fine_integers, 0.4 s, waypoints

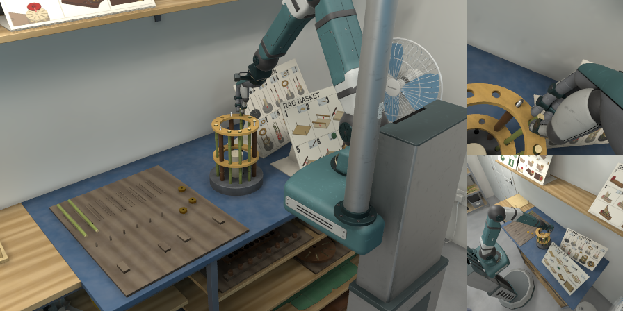R 612 -92 1105, 3 13 -99, 93 -38 -2, 2, tips 16 37 124, 24 55 125, 6 54 125. Base. Camera -541 906 1764, 67 -56 -48, -65 -76 -2
61163,-9201,110481,-25283,-16993,-1531,176,1571,3727,12396,2421,5454,12527,648,5352,12503,0,0,0

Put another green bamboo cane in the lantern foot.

61175,-9226,109566,-25226,-17239,-1434,0,1551,4242,12211,2317,5213,12396,588,4990,12325,0,0,2
